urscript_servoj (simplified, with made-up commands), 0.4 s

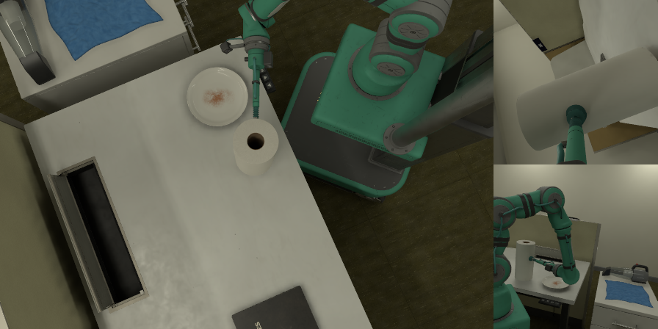R joints -2 5 55 102 32 118 -101, 317 298 161, -36 93 0, -19 -7 -98, 0. Torso joints 437. Camera 239 536 1329, 5 -12 -99, -93 -37 -1
servoj([-0.0360, 0.0872, 0.9590, 1.7735, 0.5592, 2.0615, -1.7572])
rq_move(255)
set_torso([0.437])

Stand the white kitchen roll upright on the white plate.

servoj([0.1115, 0.1076, 0.9103, 1.7157, 0.4935, 2.1188, -1.7125])
